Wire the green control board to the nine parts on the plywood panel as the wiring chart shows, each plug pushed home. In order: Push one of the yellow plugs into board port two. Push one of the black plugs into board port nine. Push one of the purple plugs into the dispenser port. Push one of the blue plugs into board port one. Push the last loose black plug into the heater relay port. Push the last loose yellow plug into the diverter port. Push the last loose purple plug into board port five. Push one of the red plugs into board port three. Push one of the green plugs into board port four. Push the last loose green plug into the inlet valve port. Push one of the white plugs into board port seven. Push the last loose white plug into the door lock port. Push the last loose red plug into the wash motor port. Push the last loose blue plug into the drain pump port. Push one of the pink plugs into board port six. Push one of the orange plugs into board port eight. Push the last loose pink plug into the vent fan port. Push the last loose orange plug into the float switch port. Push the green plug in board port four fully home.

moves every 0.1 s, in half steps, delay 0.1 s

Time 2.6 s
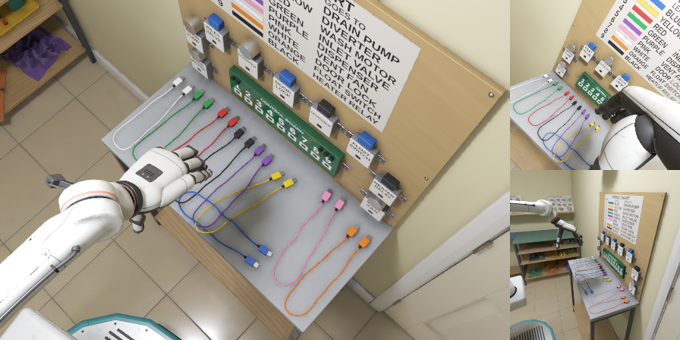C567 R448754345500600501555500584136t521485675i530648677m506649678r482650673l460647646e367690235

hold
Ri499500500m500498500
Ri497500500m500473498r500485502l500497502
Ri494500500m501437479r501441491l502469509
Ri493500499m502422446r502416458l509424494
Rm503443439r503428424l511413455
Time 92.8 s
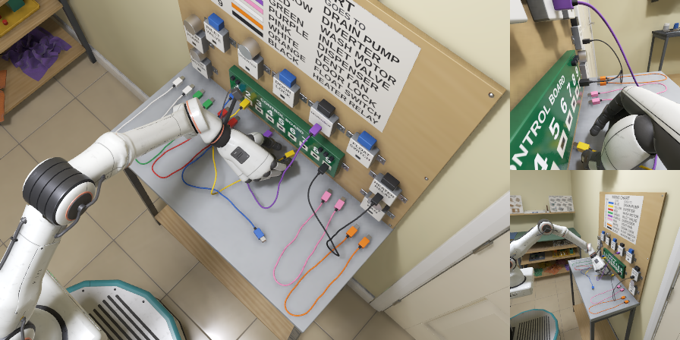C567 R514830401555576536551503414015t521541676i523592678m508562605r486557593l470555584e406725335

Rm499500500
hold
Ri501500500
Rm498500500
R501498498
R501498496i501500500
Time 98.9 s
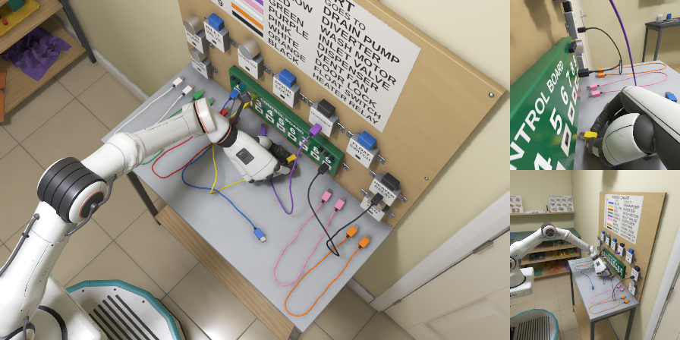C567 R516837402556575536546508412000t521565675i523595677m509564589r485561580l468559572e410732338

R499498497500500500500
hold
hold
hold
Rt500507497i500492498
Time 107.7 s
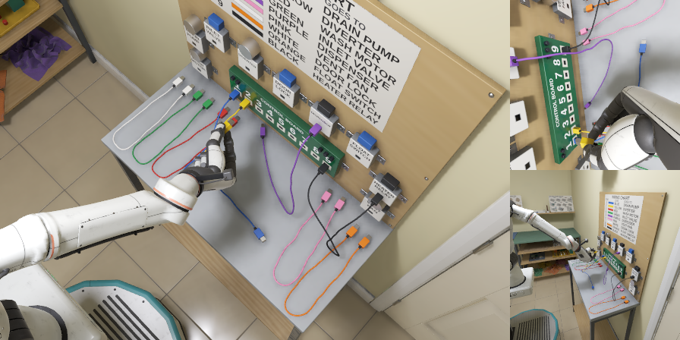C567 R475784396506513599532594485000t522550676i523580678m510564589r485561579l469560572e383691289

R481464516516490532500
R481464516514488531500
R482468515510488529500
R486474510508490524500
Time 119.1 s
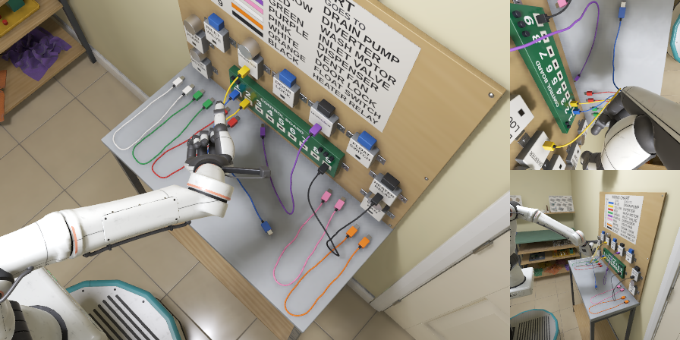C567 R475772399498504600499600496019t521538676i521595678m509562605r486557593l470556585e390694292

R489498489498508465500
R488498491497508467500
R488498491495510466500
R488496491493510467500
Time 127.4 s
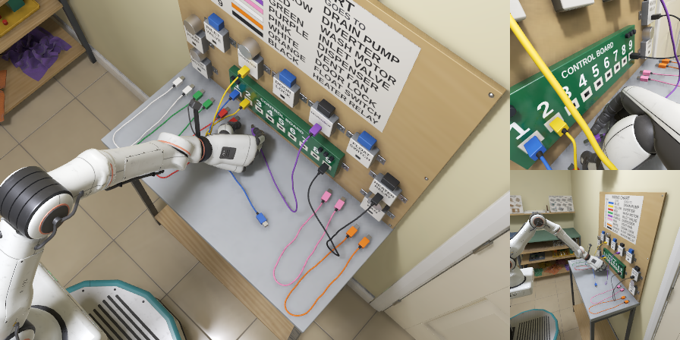C567 R488831420516570569594510468019t521538676i523594677m508562605r486557594l470555585e401713325

R496502499
R499508497m499500500
R499508497m499500500
Ri500500501
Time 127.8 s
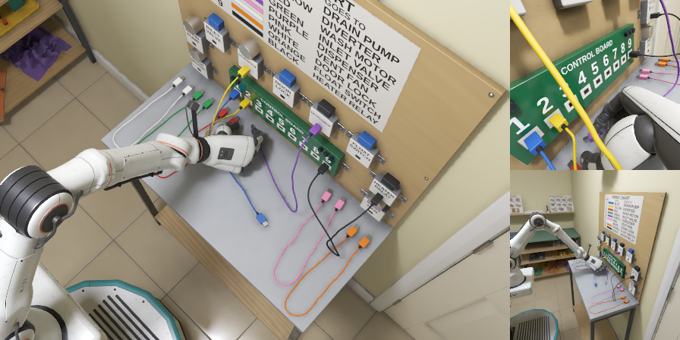C567 R488832420516570570594510468018t521538676i524594678m507562605r486557594l470555585e401713326

Ri500501501m499500500
hold
Ri498502500m499500500
hold
Rm499500500
Ri498502500
R494502498i499503500m498500500
R489500496
R485500494m498500500
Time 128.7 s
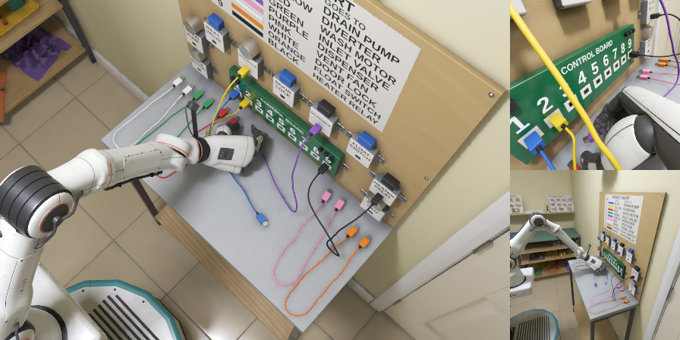C567 R488832420516570570594509468018t521538676i524594678m505562605r486557594l470555585e401713326

R485498494m498500500
R485500494m497500500
R486500497
R486500497i502500500m497500500
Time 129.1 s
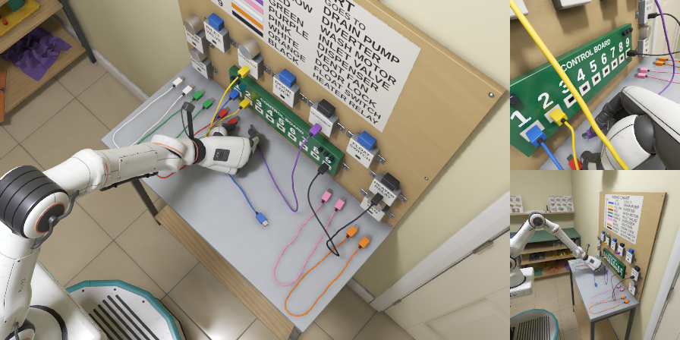C567 R485832420516570569594510468019t521538676i525595678m504562605r486557594l470555585e399712326

R489500496i504499500m497500501
R493500495i504499500
hold
hold
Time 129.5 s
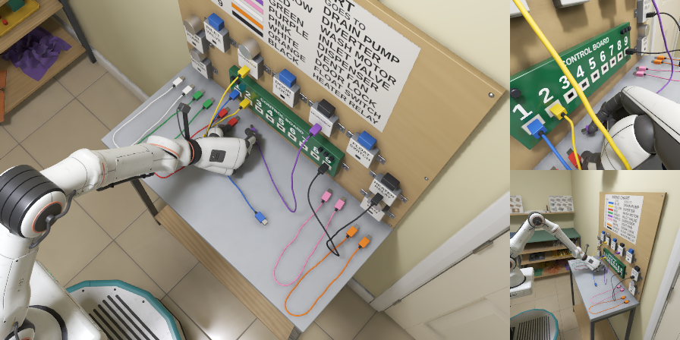C567 R483833419516570569594510468019t521538676i530595678m501561605r486558594l470556585e399712325

hold
Rr499499500
hold
hold
hold
hold
hold
hold
hold
hold
hold
Rr499500500
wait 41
Rr501500500
hold
Rr500500499
hold
hold
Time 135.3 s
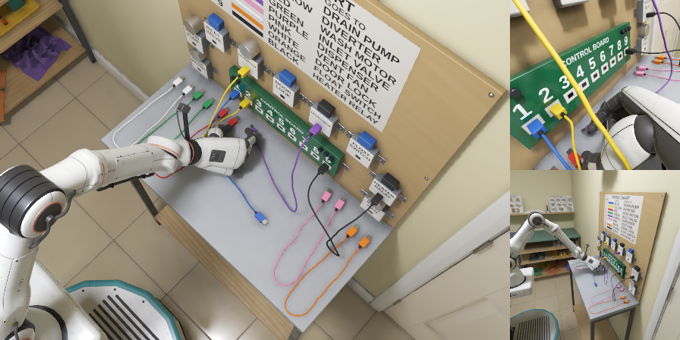C567 R482833419516570569594510468018t521539676i531595678m501561605r484557594l470556585e399712325

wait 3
Ri498499500m500499500
Ri497499500m497500504
Ri496499500m498501506
Ri496500500m499501506
Ri495499500m500501506
Rm500501506r501500500
Ri495498499m501501506
Ri495497499m501502506
Rm501502506
Rm502502506
Ri496496499m502502506
Rm502502506
Ri496498499m504505494
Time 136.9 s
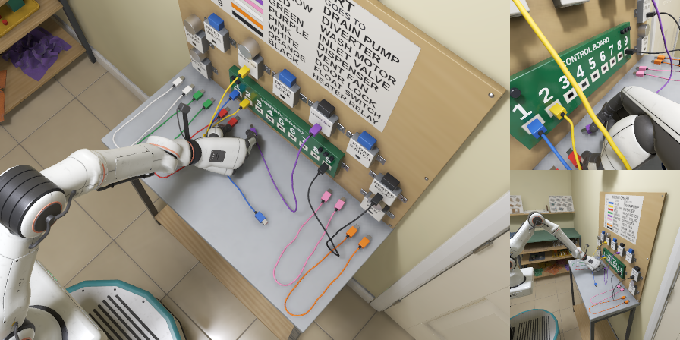C567 R482833419516570569594510468018t521538676i526599678m504556615r485557594l470556585e399712325

R501492498i497497499m504506490
R501486498i498497500m502506492
R504486500i500497500
R510492502i500497500
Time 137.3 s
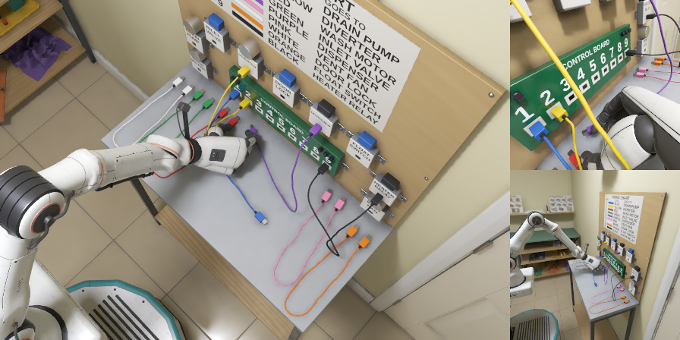C567 R483831419516570570594510468020t521538676i523598678m507561605r485557594l470556585e398711325

R513496505t500505499i500496499m500500499r500500499l500500499
R512498502t500500501i500499500m500500501r501500500l501500500
R508498501t500503499i500497499m499500500r500500499l500500499
R506496502t501510498i502489498m500501497r500501496l500501497
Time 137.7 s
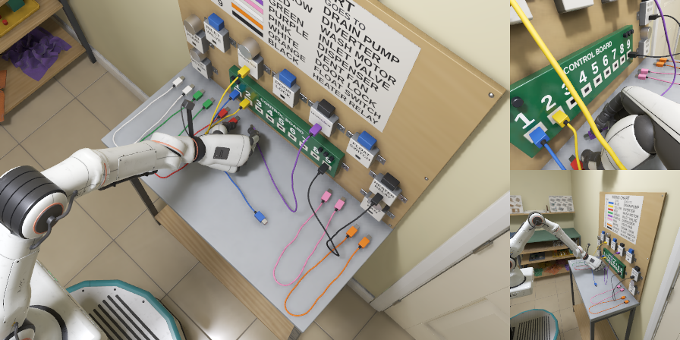C567 R485831420516570569594510468017t521540676i524596678m507561605r486557594l470555584e399712325

Rt500500499i500501500m500501500r499500500l500500501
Rt500504499i500496499m500500499r500500499l501500499
Rt499492502i499505501m498500503r500500502l501500502
Rr500500501
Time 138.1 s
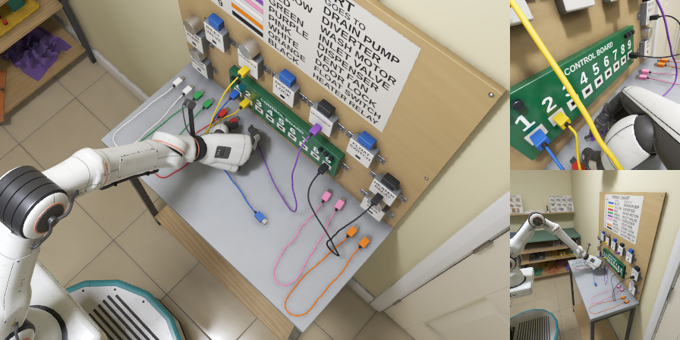C567 R486830421516570569594510468011t522544675i525591677m506562604r486557592l470556583e399712325

R499500497l500500501
R500502496
R500504494
Ri500501500m499500500
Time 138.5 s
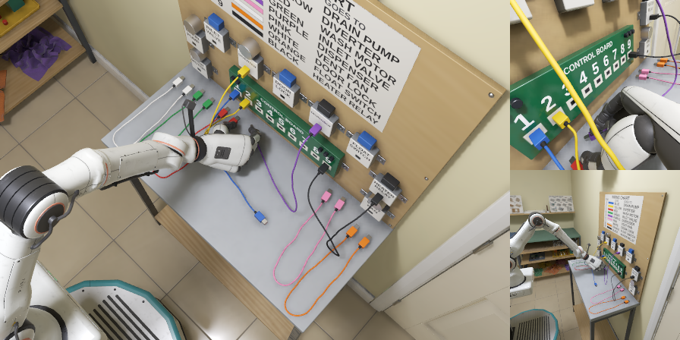C567 R486831420516570569594510468018t521539677i525594678m505562606r486557594l469556584e400712325

hold
Ri500501500m498500500
Ri500501500
R501500498
R501504498i500501500m498500500
R501508498i501500500
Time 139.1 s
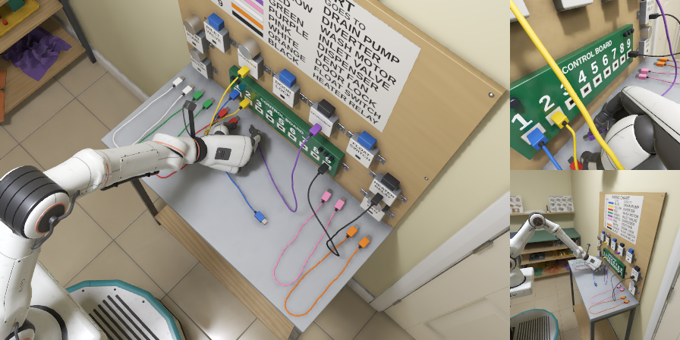C567 R486832420516570569594510468019t521538677i527594678m504562606r486557594l469556584e400712326

R499506497m498500500
R497504497
R494502498m498500500
R491502497i498500501
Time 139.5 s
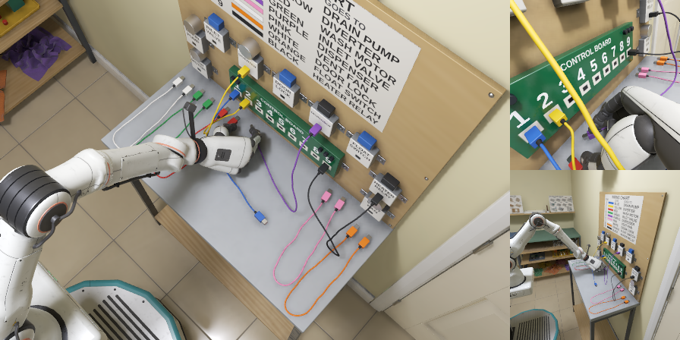C567 R486833420516570570594510468019t521538677i529594678m502562605r486557594l469556584e400713326

R487502495i497500500m498500500
R483504494
R483506494i496499500m498501501
R487506495i495500500
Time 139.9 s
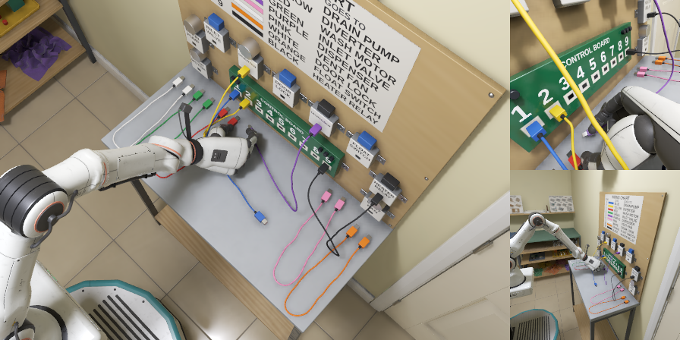C567 R483833419516570570594510468018t521538677i529593678m502561605r485557594l469556584e399712326

R491504497i495501500
R493500495i499500500
R497498497i501500500
hold
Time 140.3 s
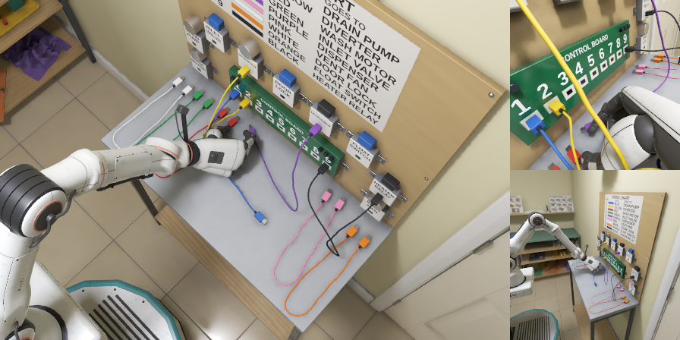C567 R481834419516570569594510468019t521538677i529595679m501561605r485557594l469556584e398712326

Rm499501501
hold
hold
hold
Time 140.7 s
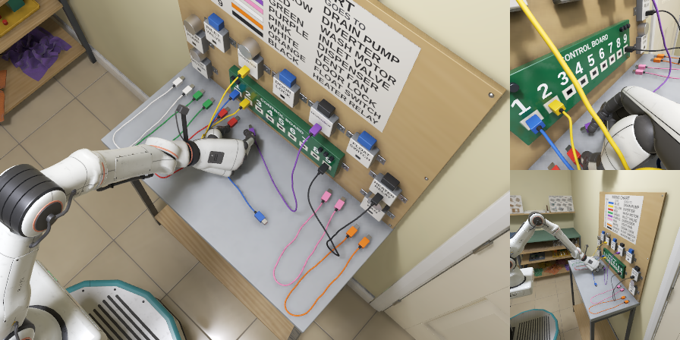C567 R481834419516570569594510468019t521538677i530596679m501561605r485557594l469556584e399712326

hold
R502484494500496500500t500496500i501502500r499500500
R505474491500490500500t500490500i501508500
R515478488500484500500t501489500i501510500
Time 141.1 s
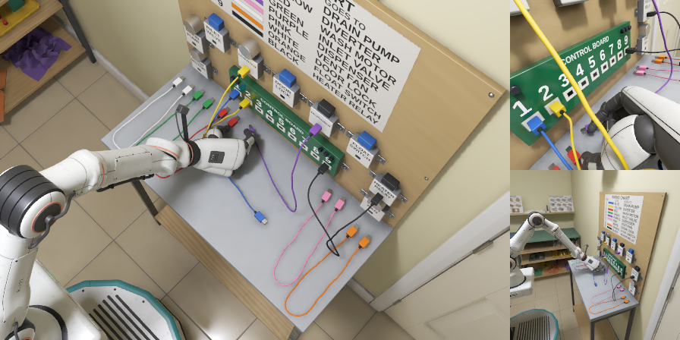C567 R482832419514570570595510470021t521536677i531597679m501561605r485557594l469556585e398711325

R523492489500480500500
R528496489502478501500t500497500
R523498489502480501500i499501500r499500500
R521498489500482500500
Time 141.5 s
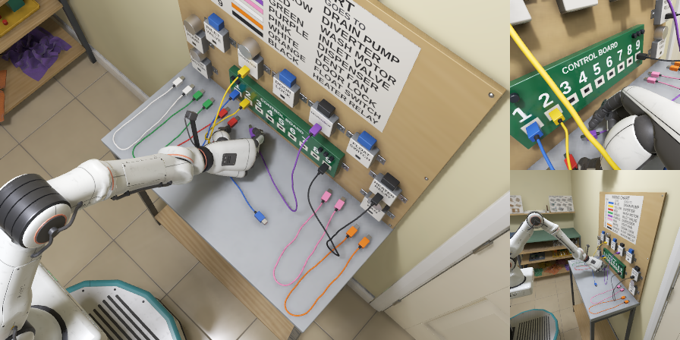C567 R486830417504570571598510485035t521527677i532606679m501562605r484557594l469556585e402710321

R520498492500484500500
R520498492502486501500
R518498492502486501500
R519498490502484501500i499500500
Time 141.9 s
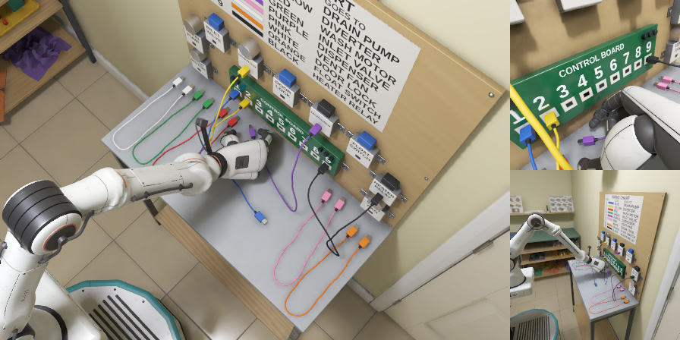C567 R490831415495570571599510497036t521527677i531606679m501562605r484557594l469556585e407711318

R521498491501484498500
R516500491500486500500
Ri499500500
hold
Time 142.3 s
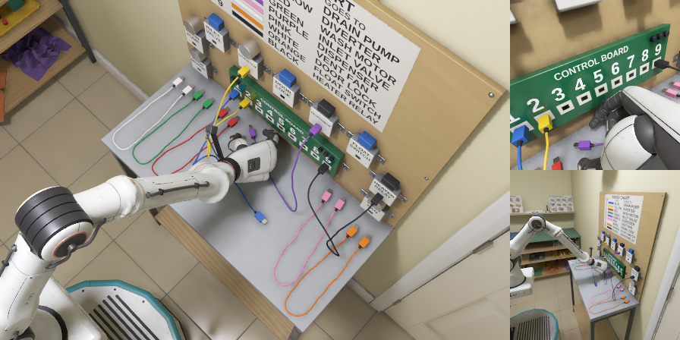C567 R494831414488570570599510508036t521527677i531606679m501562605r484557594l469556585e411713316

hold
hold
R501498498i497500500m496497499
Rm497501505r501500500
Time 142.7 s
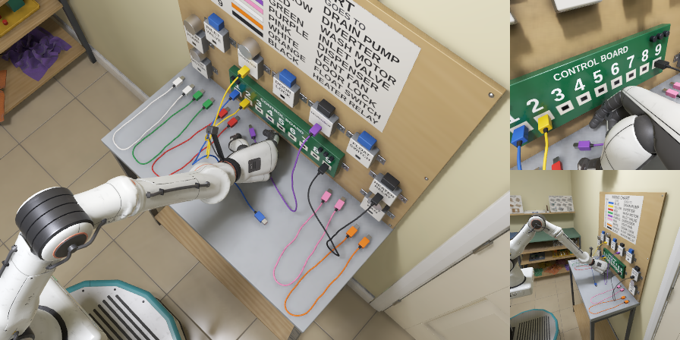C567 R494831414488570570599510507036t521527677i530607679m500561605r484557594l469556585e411713316

Ri496499500m498501506
Rm499501506
Rm500501506
Ri497497500m500501506
Rm501502506
Rm501502506
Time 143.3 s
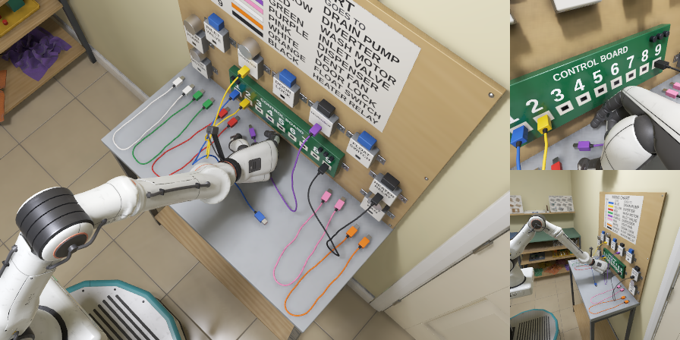C567 R494831414488570570599510507036t521527677i527610679m501558611r485557594l469556585e411713316

Ri496496499m501502506
Rm502502506
Rm502502506
Rm502502506
R498498499t500504500i496499500m504504496r501500500
R498502506501502498500t500509500i496493500m506506490
R500506513500504496500t500511500i497489500
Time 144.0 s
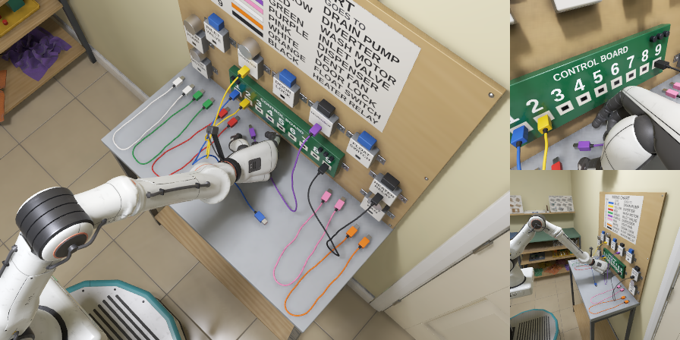C567 R494831414488570570599510507035t521529677i524612678m504557612r485557594l469556585e411713316

R500510513500504494500t500505500i499488500
R500510511t500504500i499488500m501501500
R500512506501502498500t500506499i500493499m501500499r500500499l501500499
R499512504501502498500t500501500i499497500m500500501r500499500l501500500
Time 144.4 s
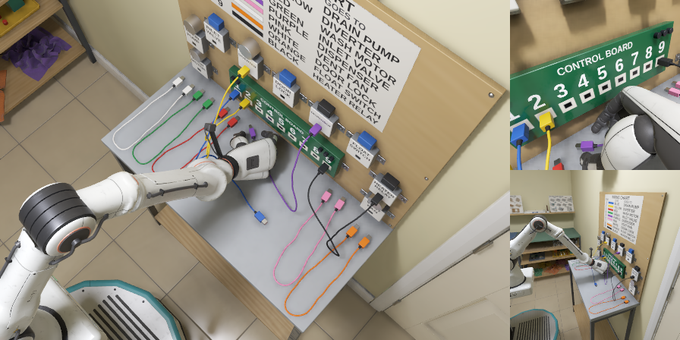C567 R494833417492571570600507505021t521537677i521598679m509561605r486557594l469556585e412715319

R498514499i500498500
R499514497t500498500
Rm500501500
Rr500501500
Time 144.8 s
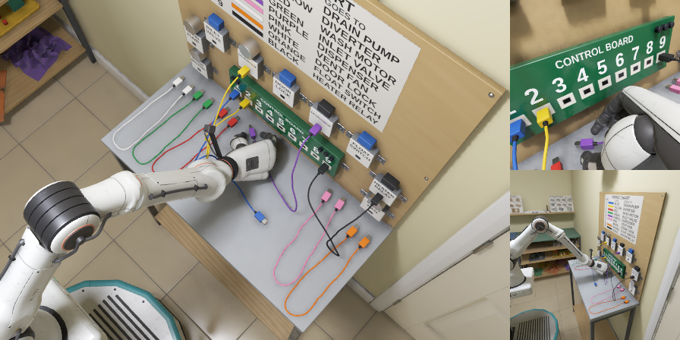C567 R494836417493570571600506504019t521538677i522595679m509561606r486556594l470556584e413717320

Ri499499499
hold
R498502499500500500500t500502500i499495499
R497502501500500496500t500504500
R496502500499500491500t500504500i500496500
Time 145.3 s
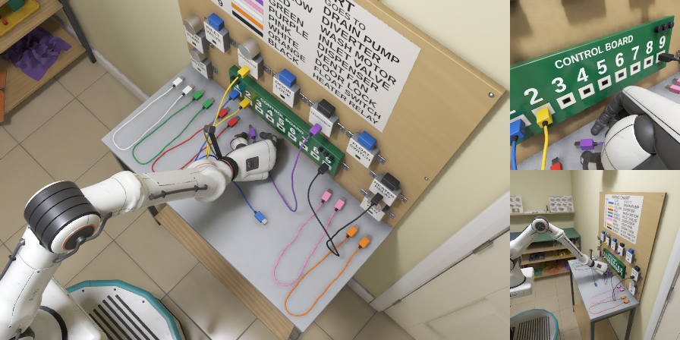C567 R494836417494570571600504504016t521540676i521592678m509562605r486557594l470556585e413717321

R496502500t500504500i500497500
Rt500504500i501497500m499500500
Ri500496500
Rt499504500
